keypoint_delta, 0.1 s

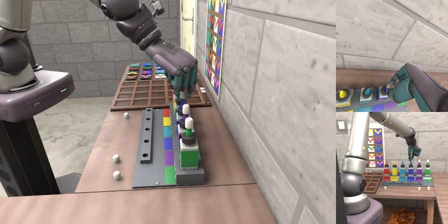R 29 219 511, 10 98 16, 88 -1 -47, 3, tips 15 34 124, 16 59 125, 7 45 63, -10 42 56, -22 41 51. Base. Camera 370, -2 47 88, 100 4 0

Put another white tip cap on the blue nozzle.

R500507500504499498496499503t501512496i502489496m500500500r500500500l500500500 B500500500
